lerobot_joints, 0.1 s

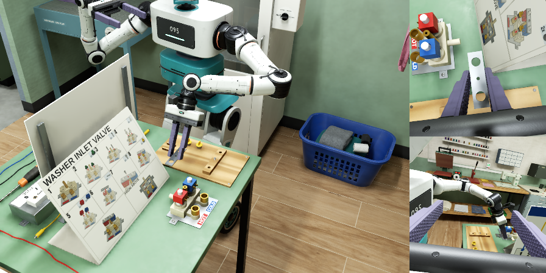R joints 45 34 5 128 -60 80 -12, 306 -82 429, -2 99 -12, 100 3 3, 128. L joints 73 64 -74 118 -122 81 64, 519 311 96, 47 9 -88, 18 -98 0, 28. Torso joints 377. Base. Camera 1347 1070 992, -64 -49 -59, -61 79 0
{"right_j1.pos": 45.3, "right_j2.pos": 33.8, "right_j3.pos": 4.8, "right_j4.pos": 128.1, "right_j5.pos": -59.6, "right_j6.pos": 80.1, "right_j7.pos": -11.8, "right_grip.pos": 100, "left_j1.pos": 72.8, "left_j2.pos": 64.2, "left_j3.pos": -73.8, "left_j4.pos": 117.6, "left_j5.pos": -121.9, "left_j6.pos": 80.8, "left_j7.pos": 63.8, "left_grip.pos": 22, "t1.pos": 377.3, "forward.pos": 0.0, "left.pos": 0.0, "turn_left.pos": 0.0}

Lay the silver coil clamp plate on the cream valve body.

{"right_j1.pos": 45.3, "right_j2.pos": 33.8, "right_j3.pos": 4.8, "right_j4.pos": 128.1, "right_j5.pos": -59.6, "right_j6.pos": 80.1, "right_j7.pos": -11.8, "right_grip.pos": 100, "left_j1.pos": 73.9, "left_j2.pos": 65.2, "left_j3.pos": -72.1, "left_j4.pos": 108.5, "left_j5.pos": -118.7, "left_j6.pos": 77.7, "left_j7.pos": 54.1, "left_grip.pos": 15, "t1.pos": 377.3, "forward.pos": -0.2, "left.pos": 0.0, "turn_left.pos": 0.0}
